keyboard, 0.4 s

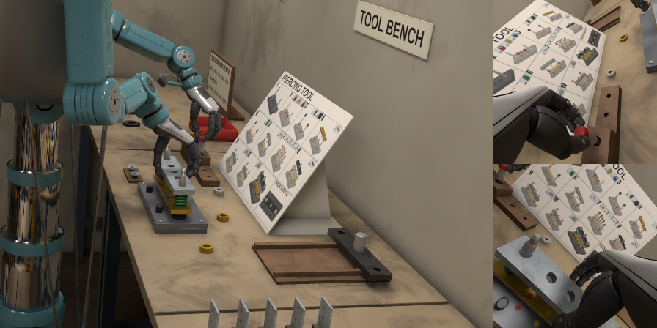R -101 596 1730, 1 100 -3, 95 0 30, 58, tips 16 10 124, 24 83 125, 6 83 125. L -52 597 2068, 1 100 0, -88 0 48, 15, tips 15 -32 124, 24 -61 125, 7 -63 125. Base. Camera 1520, 4 31 95, 99 -12 0

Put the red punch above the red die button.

R> d4 r25 s1 q1 x6 thumb 0 4 0 index 0 -4 0 middle 0 -4 0 L> a10 r57 s42 x14 thumb 0 -2 0 index 0 1 -1 middle -1 2 -1
